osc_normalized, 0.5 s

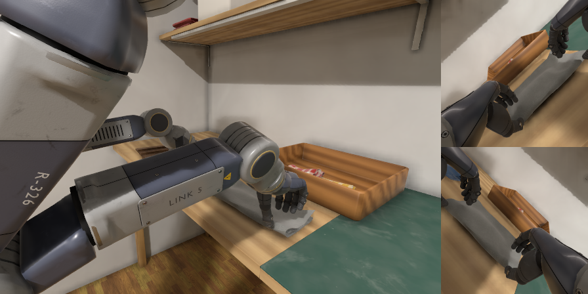R 383 -96 801, 21 7 -97, 93 29 23, 38, tips 15 21 124, 20 74 125, 4 74 125, -13 74 122, -27 76 109. L 372 99 801, 23 -4 -97, -96 17 -23, 36, tips 15 -23 124, 21 -73 125, 4 -74 125, -13 -74 122, -28 -76 109. Base. Camera 25 -390 1070, 56 78 -27, 81 -58 1

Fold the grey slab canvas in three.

[0.005, 0.002, -0.114, -0.011, 0.016, 0.000, 0.22, 0.001, -0.004, 0.000, 0.000, -0.011, 0.000, 0.000, -0.008, 0.000, 0.000, 0.000, 0.000, 0.000, 0.000, 0.000, 0.007, 0.000, -0.115, 0.004, 0.026, -0.002, 0.21, -0.003, 0.018, 0.006, 0.000, -0.008, 0.003, 0.000, 0.000, 0.000, 0.000, 0.000, 0.000, 0.000, 0.000, 0.000, 0.000, 0.000, 0.000]
